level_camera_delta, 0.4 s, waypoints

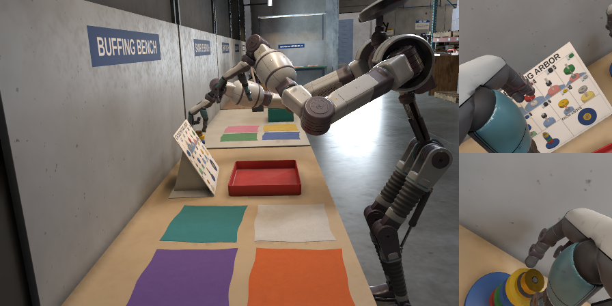R -189 407 2189, 0 100 1, -100 0 9, 17, tips 7 33 154, 36 85 155, 9 56 86. L 11 210 1861, 0 100 0, 100 0 -9, 119, tips 22 14 152, 30 -130 154, 6 -130 154. Base. Camera 586, -1 24 97, 100 5 0

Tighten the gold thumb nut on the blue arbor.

R500500500500500500483t499517500i502484499m500500500 L500500500 B500500500
